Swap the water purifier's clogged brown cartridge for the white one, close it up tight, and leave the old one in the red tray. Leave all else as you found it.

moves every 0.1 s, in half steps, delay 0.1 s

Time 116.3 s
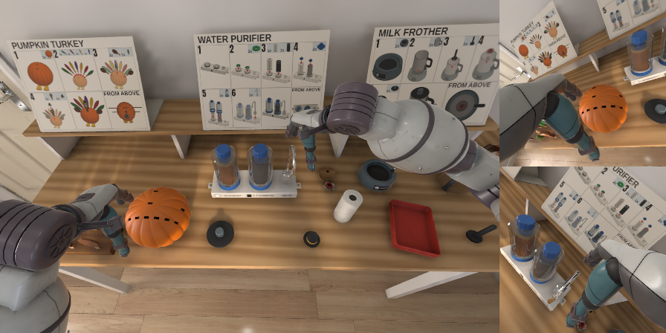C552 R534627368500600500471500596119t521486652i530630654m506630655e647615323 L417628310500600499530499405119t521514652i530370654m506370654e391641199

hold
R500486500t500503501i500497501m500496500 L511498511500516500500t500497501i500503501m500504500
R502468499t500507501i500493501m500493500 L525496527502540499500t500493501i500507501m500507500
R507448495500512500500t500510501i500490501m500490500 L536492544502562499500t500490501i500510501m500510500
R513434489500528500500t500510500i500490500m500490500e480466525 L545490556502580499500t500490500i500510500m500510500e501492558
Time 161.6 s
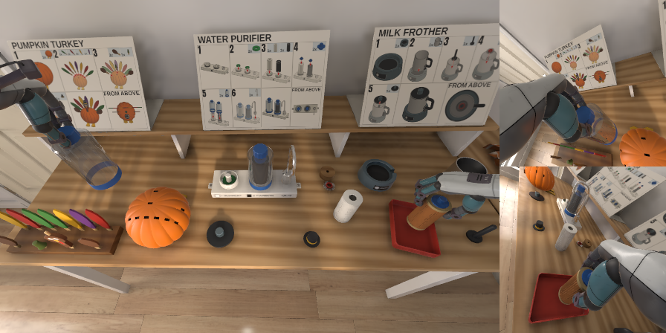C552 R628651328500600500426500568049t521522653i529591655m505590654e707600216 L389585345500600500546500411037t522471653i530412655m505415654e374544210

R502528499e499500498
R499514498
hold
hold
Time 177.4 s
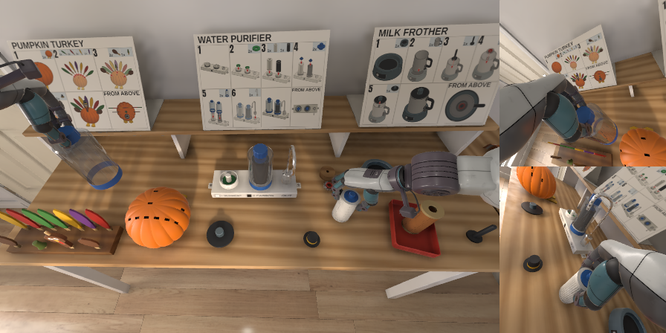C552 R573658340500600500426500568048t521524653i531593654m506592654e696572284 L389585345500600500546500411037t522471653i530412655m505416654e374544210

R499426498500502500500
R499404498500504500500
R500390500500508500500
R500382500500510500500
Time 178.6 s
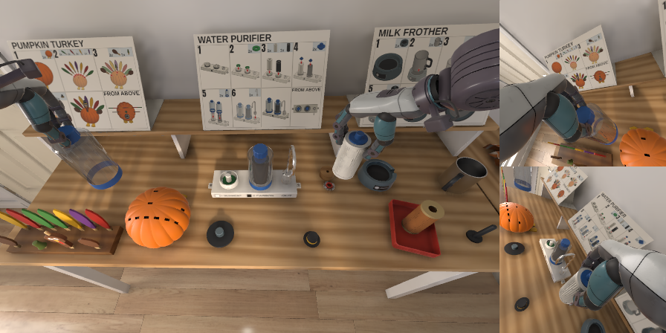C552 R557597345500600499439500579048t521524653i531593654m505592654e685551297 L389584345500600500546500411037t522471653i530412655m505416654e374544210

R390470538502510499500e397432584
R386484539502510499500e392438577
R385492540503510501500e386450571
R386498539503510501500e386464565
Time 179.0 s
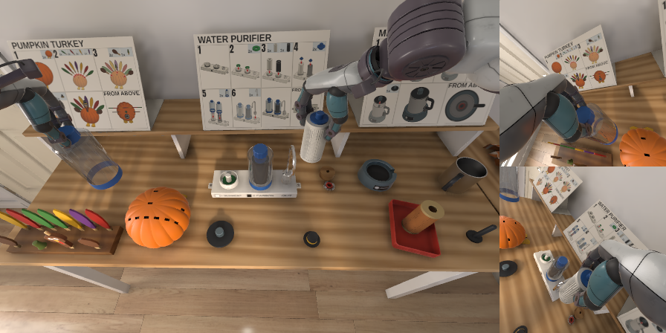C552 R530589354501600499447501585048t521524653i531593655m505592654e656534320 L389585345500600500546500411037t522471653i530412655m505416654e374544210

R386502539503510501500e383468557
R387508541503510501500e381476552
R387516541503510501500e381486547
R391528539501510502500e383496542
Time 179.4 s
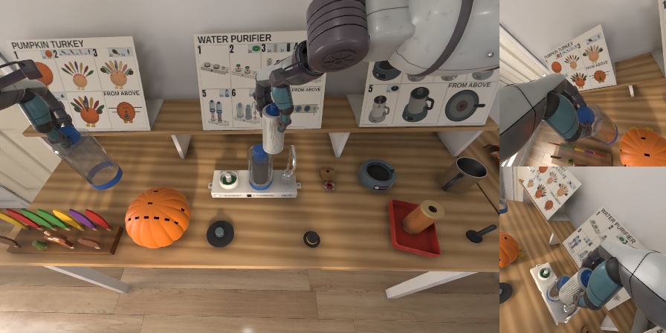C552 R508590362501600499452501588048t521524653i531593655m505592654e636529329 L389585345500600500546500411037t522471653i530412655m505416654e374544210

R396546537503510501500e388510538
R405562536503510501500e397520533
R425586528503510501500e413534529
R444600521503510501500e428542525
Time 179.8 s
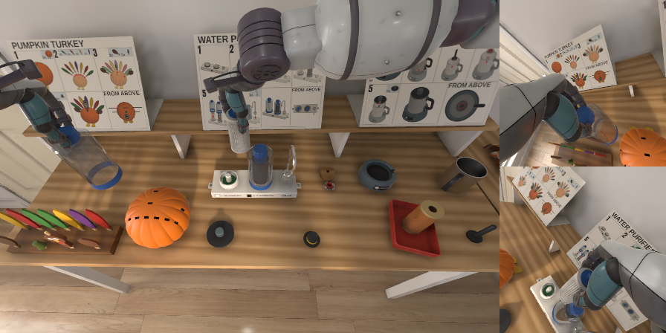C552 R483601371501600499460502592048t521524653i531593655m505592654e606532339 L389585345500600500546500411037t522471653i530412655m505416654e374544210

R459608516503510501500e443554524
R470610511503510501500e452556520
R484602508503508501500e470550516
R493586505e481542512
